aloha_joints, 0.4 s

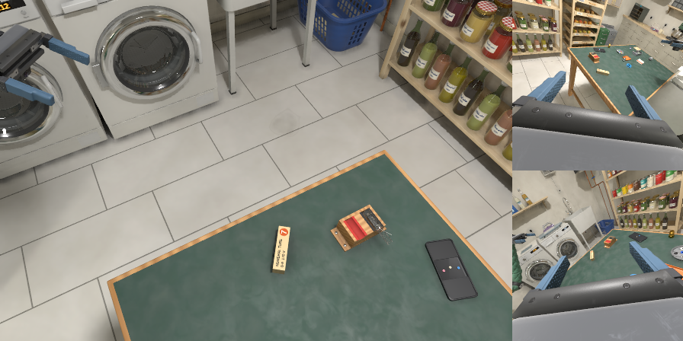R joints 50 76 -34 114 -62 32 -17, 766 -385 1058, 66 74 -17, 71 -68 -20, 110. L joints 31 52 10 116 -86 73 -10, 714 427 1063, 63 -71 -31, -72 -69 9, 110. Torso joints 461. Camera 729 -186 1521, 30 46 -83, 84 -55 0
[0.538, 0.907, 0.166, 2.022, -1.495, 1.270, -0.176, 1.00, 0.876, 1.329, -0.599, 1.983, -1.078, 0.558, -0.298, 1.00, 0.461]

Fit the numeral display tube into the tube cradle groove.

[0.573, 0.904, 0.116, 2.008, -1.507, 1.275, -0.192, 1.00, 0.877, 1.328, -0.599, 1.982, -1.078, 0.560, -0.297, 1.00, 0.461]
